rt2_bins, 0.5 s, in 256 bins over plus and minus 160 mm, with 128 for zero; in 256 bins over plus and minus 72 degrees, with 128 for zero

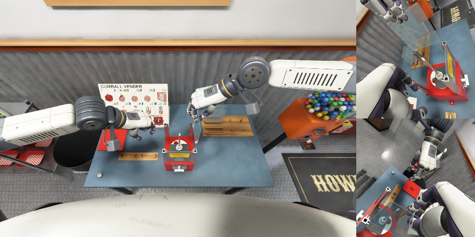R 410 -72 441, 0 9 -100, 0 100 9, 0, tips 15 39 124, 24 52 126, 6 53 125, -10 42 56, -22 42 51. L 379 125 368, 0 0 -100, -49 87 0, 20, tips 15 -23 124, 15 -71 125, 6 -44 74, -10 -40 66, -21 -39 59. Base. Head 0 56. Camera 121 0 864, 56 0 -83, 0 -100 0

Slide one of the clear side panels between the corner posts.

0 127 129 124 129 128 124 255 128 128 128 128 128 128 128 128 128 128 128 128 128 128 128 128 128 128 128 128 128 202 128 128 128 128 128 128 128 128 128 128 128 128 128 128 128 128 128 128 128 128
